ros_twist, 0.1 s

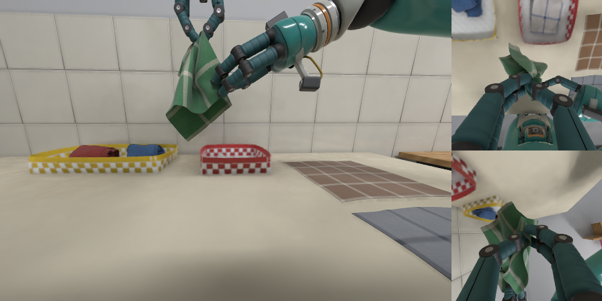R 460 -15 989, 11 86 -49, -97 20 13, 0, tips 0 -5 145, 12 5 146, -12 5 147. L 524 28 1090, 0 0 -100, -8 -100 -1, 0, tips 0 6 146, 12 -1 147, -12 -5 148. Base. Head -3 12. Camera 185 -5 934, 98 -5 -21, -5 -100 0

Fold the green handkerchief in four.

right_twist: {linear: {x: -0.011, y: -0.020, z: 0.009}, angular: {x: -0.13, y: 0.01, z: 0.00}}
right_gripper: {position: 0.000}
right_thumb: {thumb_x: 0.000, thumb_y: 0.000, thumb_z: 0.000}
right_index: {index_x: 0.000, index_y: 0.000, index_z: 0.000}
right_middle: {middle_x: 0.000, middle_y: 0.000, middle_z: 0.000}
left_twist: {linear: {x: -0.020, y: -0.009, z: -0.005}, angular: {x: 0.00, y: 0.00, z: 0.22}}
left_gripper: {position: 0.000}
left_thumb: {thumb_x: 0.000, thumb_y: 0.000, thumb_z: 0.000}
left_index: {index_x: 0.000, index_y: 0.000, index_z: 0.000}
left_middle: {middle_x: 0.000, middle_y: 0.000, middle_z: 0.000}
cmd_vel: {linear: {x: 0.000, y: 0.000}, angular: {z: 0.00}}
head: {pan: 0.00, tilt: 0.00}
